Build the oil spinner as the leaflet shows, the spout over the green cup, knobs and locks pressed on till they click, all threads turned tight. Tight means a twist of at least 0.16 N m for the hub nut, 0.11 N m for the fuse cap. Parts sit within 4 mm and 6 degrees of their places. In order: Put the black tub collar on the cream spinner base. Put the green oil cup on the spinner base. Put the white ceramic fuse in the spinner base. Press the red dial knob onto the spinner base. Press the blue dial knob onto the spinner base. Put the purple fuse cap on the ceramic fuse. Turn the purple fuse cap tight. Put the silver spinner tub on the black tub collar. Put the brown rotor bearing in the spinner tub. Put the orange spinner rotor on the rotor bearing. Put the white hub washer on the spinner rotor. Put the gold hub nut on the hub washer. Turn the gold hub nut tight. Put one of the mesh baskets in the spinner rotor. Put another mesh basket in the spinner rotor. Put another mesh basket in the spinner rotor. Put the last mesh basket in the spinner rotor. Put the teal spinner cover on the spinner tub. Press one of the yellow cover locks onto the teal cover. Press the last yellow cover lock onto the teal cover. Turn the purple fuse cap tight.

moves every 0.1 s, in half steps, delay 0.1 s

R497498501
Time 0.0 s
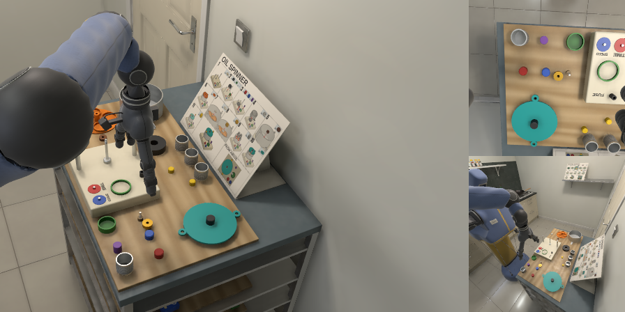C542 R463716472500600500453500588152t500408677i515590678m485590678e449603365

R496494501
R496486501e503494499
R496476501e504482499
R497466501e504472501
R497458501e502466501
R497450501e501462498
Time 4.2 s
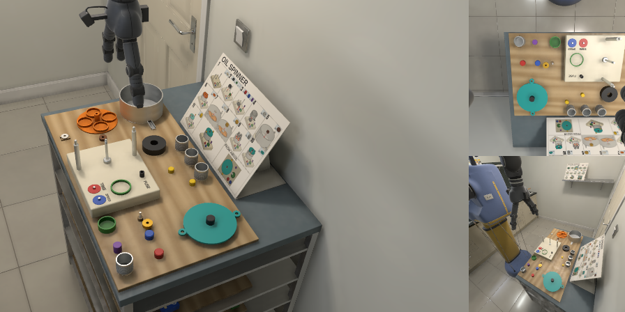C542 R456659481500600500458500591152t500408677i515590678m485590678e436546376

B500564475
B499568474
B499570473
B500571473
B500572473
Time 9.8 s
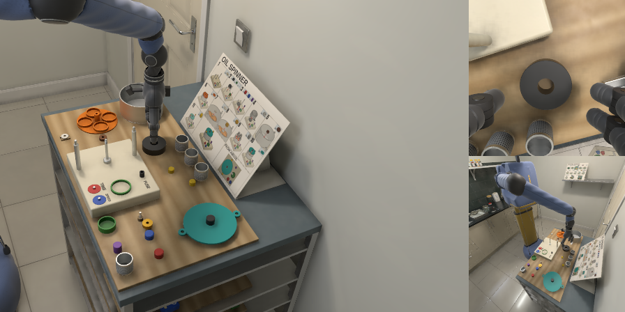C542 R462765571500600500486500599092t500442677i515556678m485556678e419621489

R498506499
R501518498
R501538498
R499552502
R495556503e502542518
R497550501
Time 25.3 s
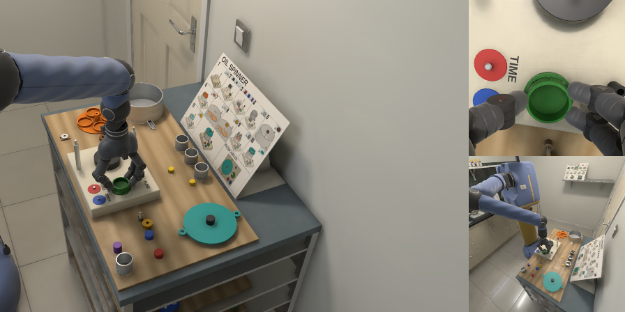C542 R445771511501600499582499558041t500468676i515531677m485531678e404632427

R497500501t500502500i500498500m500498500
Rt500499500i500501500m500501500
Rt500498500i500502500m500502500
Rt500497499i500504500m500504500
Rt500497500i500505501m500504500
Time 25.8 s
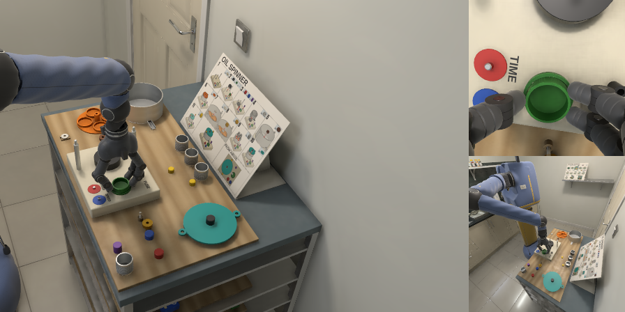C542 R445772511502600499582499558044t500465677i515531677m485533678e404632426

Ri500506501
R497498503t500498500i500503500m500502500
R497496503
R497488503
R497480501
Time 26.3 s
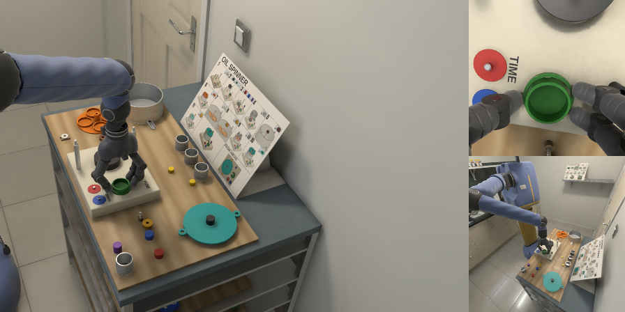C542 R445772511501600499582500558052t500462677i515536678m485537678e404632427

R497476501e499486497
R497476501
hold
hold
R497498501
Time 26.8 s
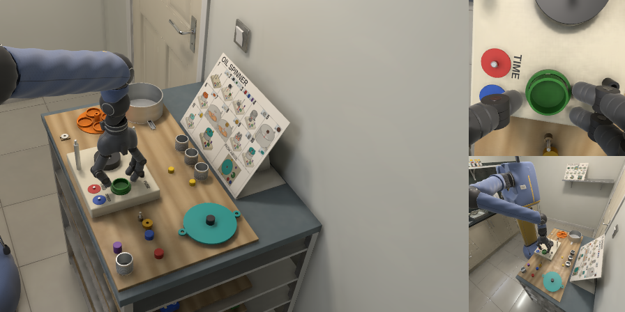C542 R444767511501600499582499558052t500462677i515536678m485537678e404629426

hold
R500496500t500504500i500497501m500495500
R504492495499498497500t500512500i500489501m500488500
R511490485497496495500t500512500i500489500m500488500
R526488467497490491500t500512500i500487500m500488500
R541486448497486484500t500502499i500498499m500498499
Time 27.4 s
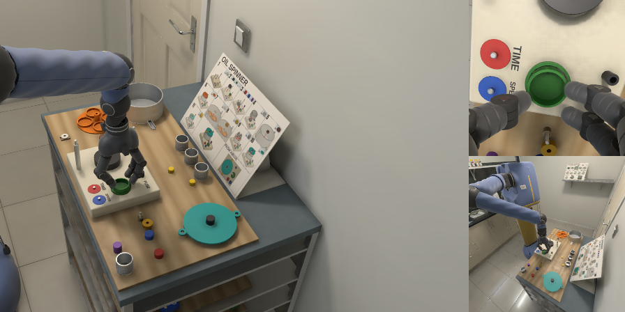C542 R447767509504600498580498560031t500473677i515527678m485526678e403629425

R552488433496486482500t500505499i500495499m500496499e477486461
R555492430496486482500t500501500i500499500m500499500e475488460
R548504438496484482500t500503500i500497500m500497500e477500463
R532518454498484482500t500504499i500496499m500496499e481514468
R518518477498490487500t500499500i500500501m500501500e489516482
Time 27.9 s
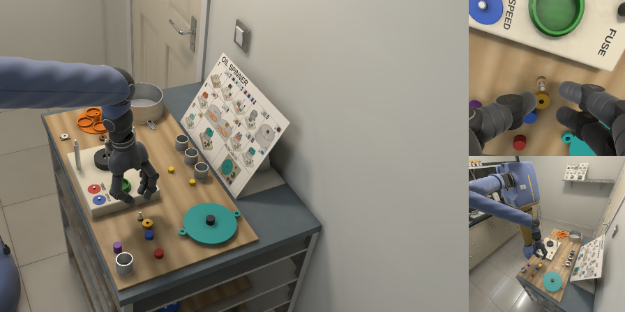C542 R461766492520598496570489571021t500478676i515521678m485521678e397626415

R504516493t500502500i500498500m500499500
R499508502t500501501m500499501
Rt500501500m500499500
Rt500500501i500499500m500499500
R496496501t500502500i500498500m500498500
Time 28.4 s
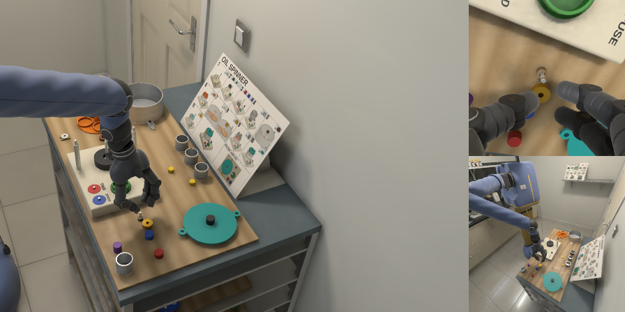C542 R463770490524597497567486573017t500480676i515519678m485519678e396628413

Rt500499500i500501500m500501500
Rt500499500i500500501m500499500
R497502501t500499500
R497512501500498500500i500499500
R497524501
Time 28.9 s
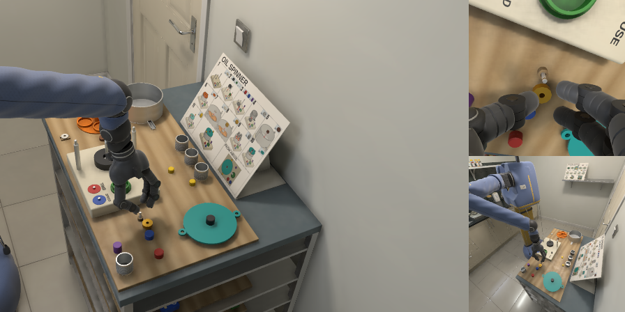C542 R463770489524597497567486573017t500480676i515519679m485518678e396628413

R497536501
R497536501
R497526501499498497500
R497510501e504506501
hold
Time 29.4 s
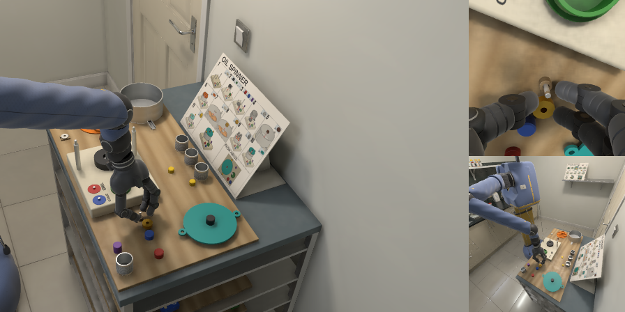C542 R463779489524597497566486574016t500480676i515518678m485518678e397634414

hold
hold
hold
Rt500504500i500495500m500496500
hold
Rt500504500i500495500m500496500
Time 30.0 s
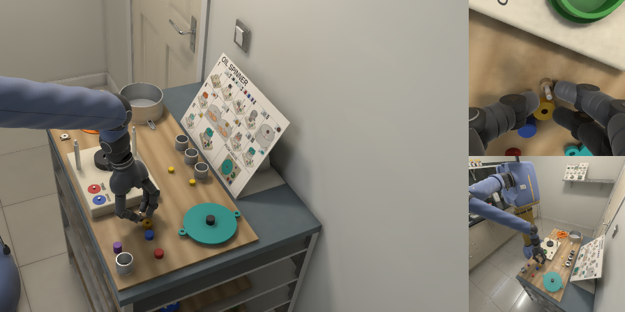C542 R463779489524597497566486574012t500482676i515516678m485516678e397633414

Rt500504500i500495500m500496500
Rt500504500i500495500m500496500
Rt500504500i500495500m500496500
Rt500504500i500496500m500496500
Rt500499500i500499500m500496500
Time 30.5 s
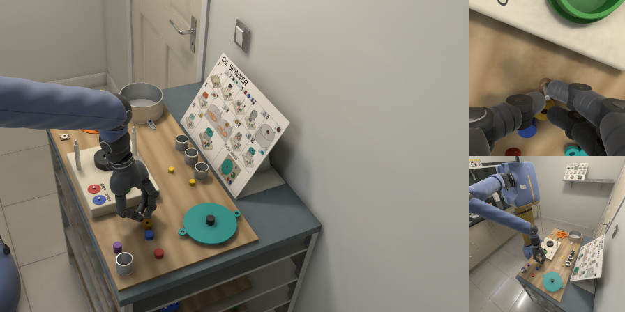C542 R462779489524597497566486574000t500487676i515509679m485510678e397633414

Rt500502499i500497498m500499499
Rt500503498i500496498m500499499
Rt500504498
Rt500504499i500496499m500499500
hold
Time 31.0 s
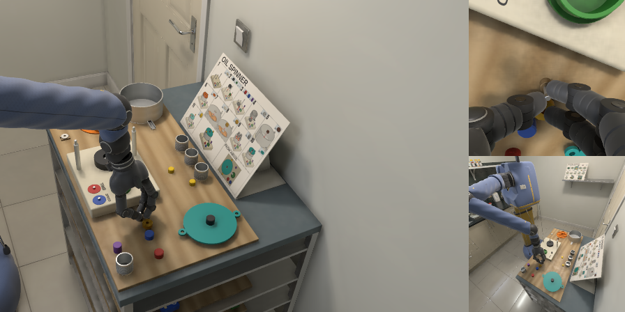C542 R463779489524597497566486574000t500488676i515509678m485508677e397633414

hold
Ri500495498
R497490501t500504499i500494498m500499500
R497478501
R496464511502500501500
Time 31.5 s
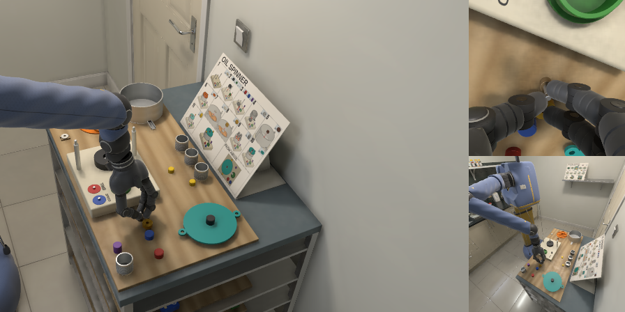C542 R462778489524597497566486574000t500489676i515509678m485507677e397633414

R496452526
R493448552504500499500
R488450587507500498500e521484532
R485460602507500498500e527484545
R487466607507498498500e530492550
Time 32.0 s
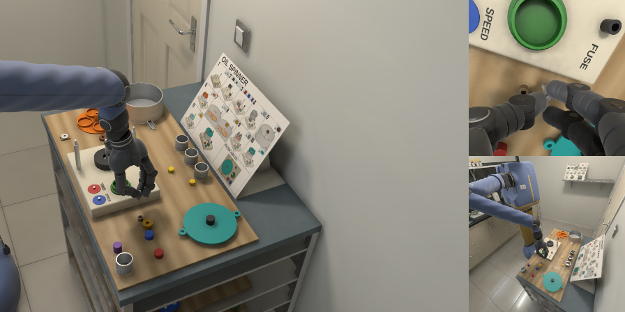C542 R461767503525597501566482573000t500490676i515509679m485506677e398628416

R485476594507498498500e523504539
R488484574507500498500e516510528
R490492554507500498500e512508521
R493498534
R496502518
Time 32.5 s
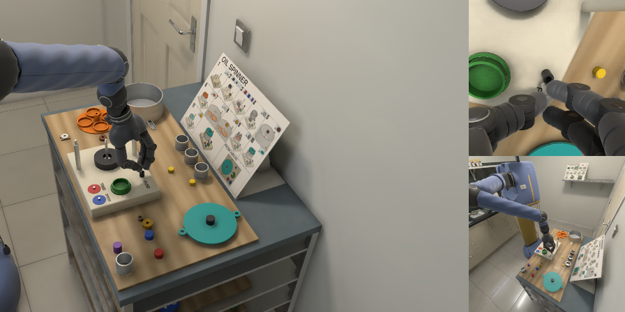C542 R458762523527596507565477572000t500490676i515509679m485506677e404627427

R496502507502500501500
R497498503
hold
hold
R499500502
R499502502502500501500
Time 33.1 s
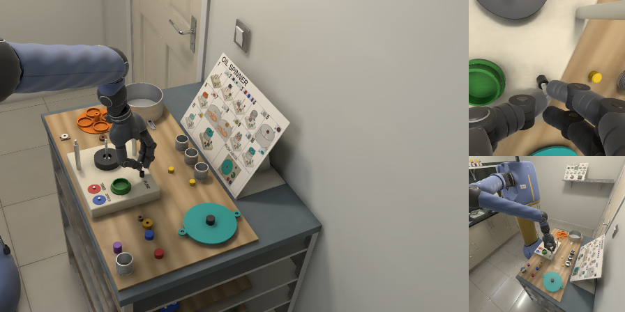C542 R458763525526596508565477572000t500490676i515509679m485506677e405628428

R500502500
R502502501
R502502501
R501502503
R499502502
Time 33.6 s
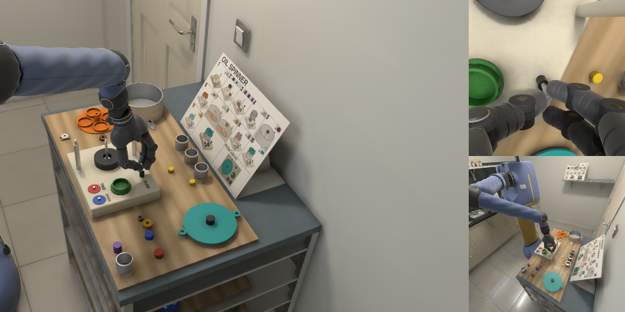C542 R459765524526596508565476572000t500490676i515509679m485506677e404629427

R499500502
R497500501
R497502501
hold
hold
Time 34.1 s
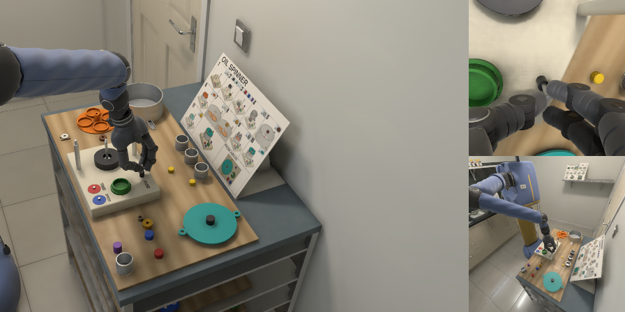C542 R459766524526596508565476572000t500490676i515509679m485506677e404630428

hold
R497504501
R497510501
R497512501
R497510501
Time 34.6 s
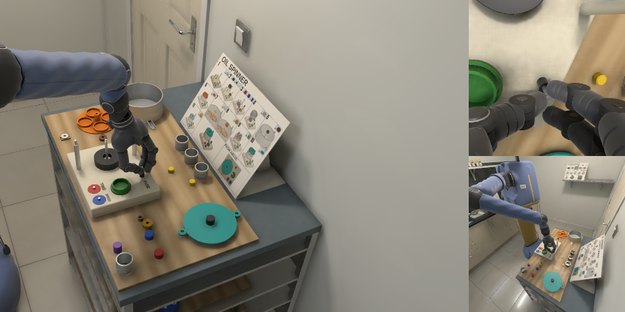C542 R459768524526596508565476572000t500490676i515509679m485506677e405631428

hold
R497500501
hold
hold
Rt500502500i500497499
Rt500499500i500499500
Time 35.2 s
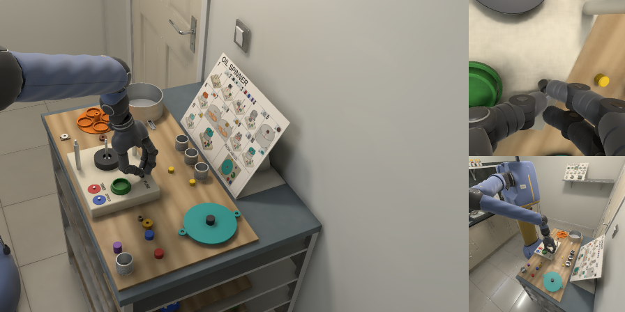C542 R459769524526596508565476572000t500490676i515509679m485506677e405632428

Rt500498500i500501500m500502500
Rt500497500i500503500m500503500
Rt500496500i500504500m500505500
Rt500494499i500507499m500507500
Rt500496500m500507501
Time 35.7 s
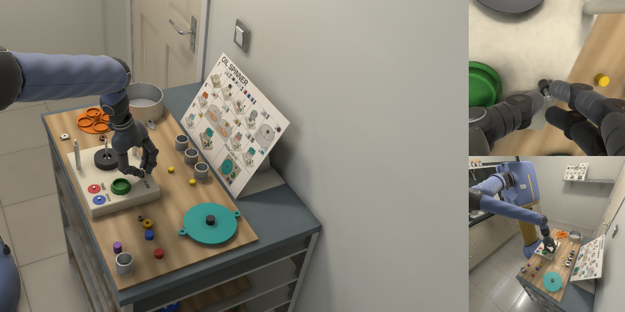C542 R459769524526596508565476572003t500485677i515512679m485510677e405632428

hold
Ri500501500
hold
hold
Rm500501500
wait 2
R497486503t500492500i500508500m500508500
R498478499t500489500i500511500m500511500
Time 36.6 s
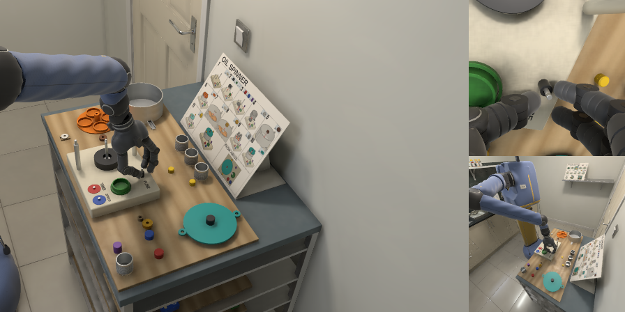C542 R459769524526596508565476572013t500482677i515517678m485517678e405632428

R503474486e494484487
R506474468499500504500e491482482
R515480442497500508500e484484472
R523492419496500511500e477494461
R528500404496498511500e477500461
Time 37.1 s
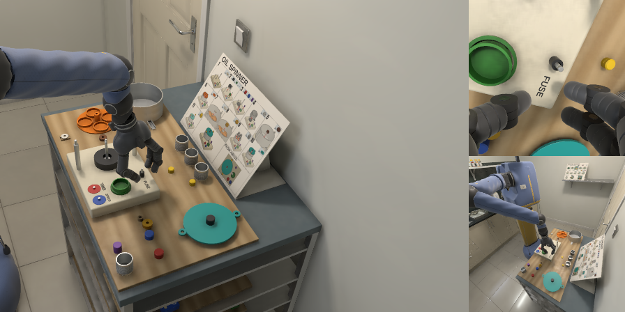C542 R462764515522597507566479572034t500471677i515527678m485527678e402628423

R531506394496498511500e477500463
R532508391496500511500e481500468
R531512390494500511500e484508473
R532510393494500511500e489502482
R527518393494500511500e493508489
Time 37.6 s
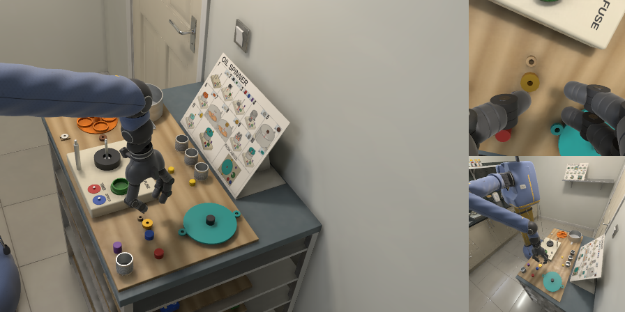C542 R470767486512599504567489574034t500471677i515528678m485527678e396627414

R529508408496500511500
R522512421496500511500
R518510434495500509500
R512512451496500507500
R508508471496500505500
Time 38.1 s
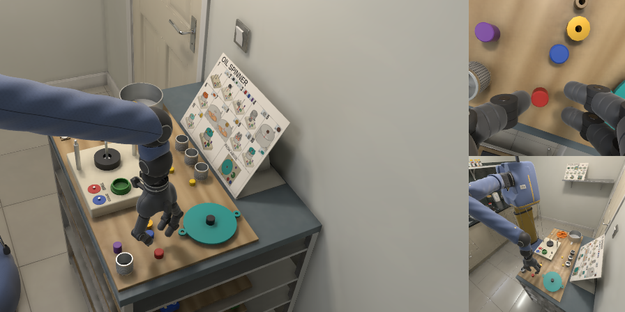C542 R477771463502600501567498574034t500471677i515528678m485527678e395629412

R503506484
hold
hold
R497496501
hold
R497500501
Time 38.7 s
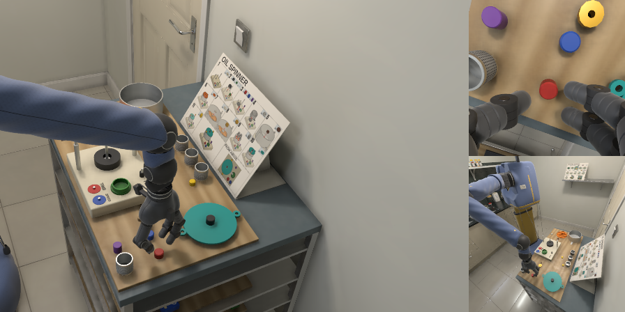C542 R478773460500600500567500574034t500471677i515528678m485527678e396630413

R497508501
R497518501e510512514
R497530501
R499536502
R497532501
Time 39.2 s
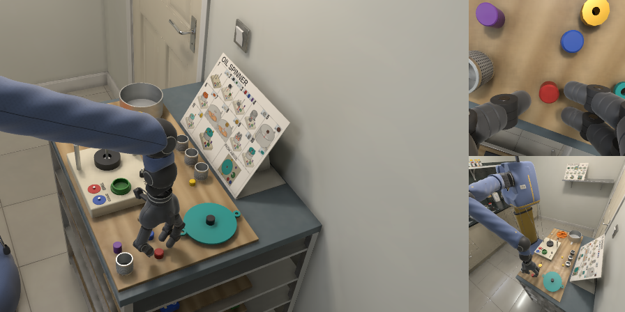C542 R478777460500600500567500574034t500471677i515528678m485527678e397632415

R497518501
hold
hold
hold
R499496504
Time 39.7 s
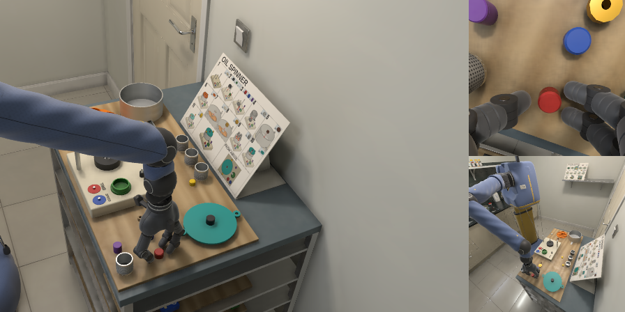C542 R478782459500600500567500574034t500471677i515528678m485527678e398635416

hold
R499496504
R499496504
hold
hold
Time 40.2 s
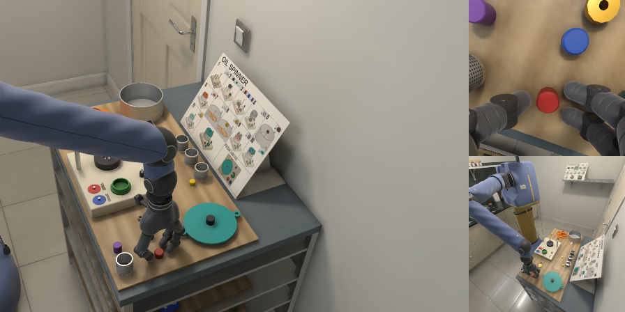C542 R479782460500600500567500574034t500471677i515528678m485527678e398635416

hold
Rt500505500i500495500m500495500
hold
Rt500505500i500495500
Rt500505500i500495500m500495500
Rt500505500i500495500m500495500
Rt500505500i500495500m500495500
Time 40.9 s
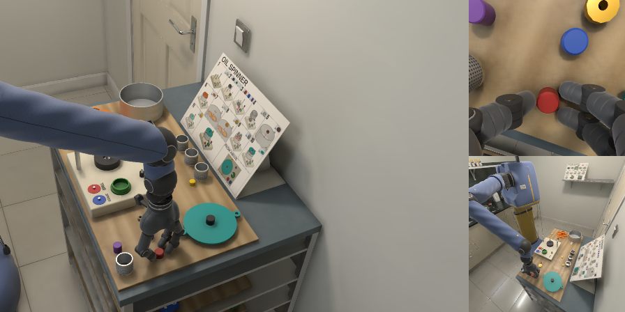C542 R479782460500600500567500574022t500477677i515522678m485522678e398635416

Rt500501500i500495500m500500501
Rt500502500i500499500m500499500
Rt500507497i500496498m500495498
Rt500512496i500493497m500491497
R497490501t500511496i500492497m500491497
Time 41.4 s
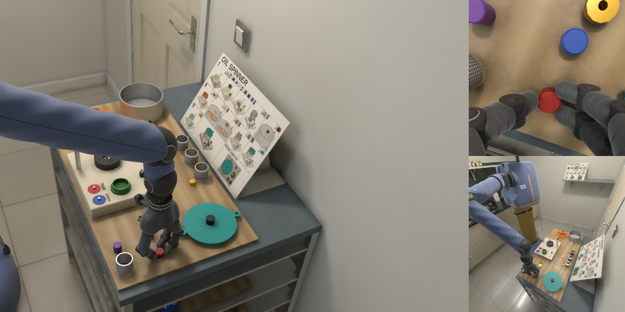C542 R479782460500600500567500574017t500480677i515518678m485520679e398635416

R497480501m500491497
R491466508t500510496i500492497
R479454518
R463450536500498500500e493474489
R442452554t500511496i500491497m500490497e492472491
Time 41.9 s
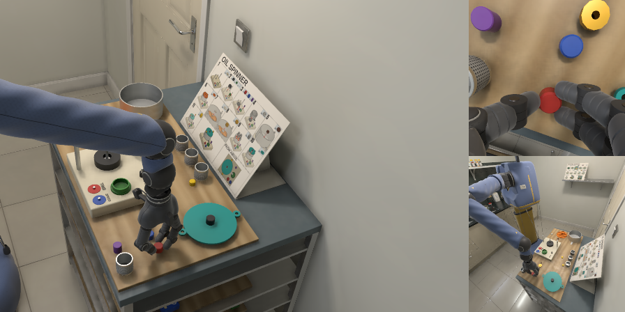C542 R477777462500600500567500574015t500481677i515518678m485519678e396632414

R424460569499498502500t500512495m500489496e492480487
R414468579t500513495i500490497m500488496e496486494
R408478585499498502500t500514494i500489496e500492500
R408480585499496502500e503500505
R408482585e507498511
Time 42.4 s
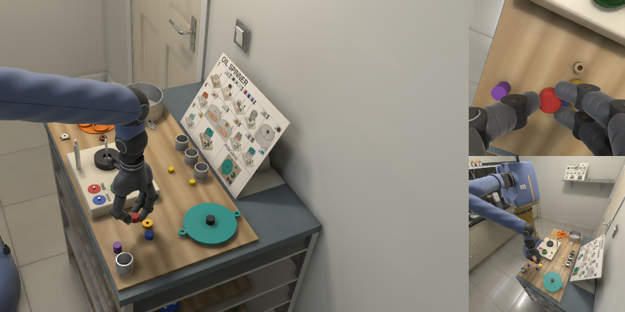C542 R457767479501600500566500575014t500482676i515517678m485519678e394625410

R406486585e510500514
R413484583502498501500e514500522
R420494574
R433502562501498503500
R446510547499498502500
